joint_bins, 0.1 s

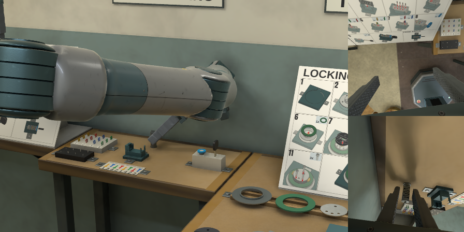R joints 73 26 -76 43 -61 74 -84, 785 -160 31, -1 70 -72, -100 -1 0, 30. L joints 114 44 -98 95 -72 97 -129, 614 271 306, 0 0 -100, 0 -100 0, 128. Torso joints 664. Camera -635 -754 590, 89 34 -31, 35 -94 -2

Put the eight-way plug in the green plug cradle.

123 129 134 127 135 127 123 60 128 128 128 128 128 128 128 255 128
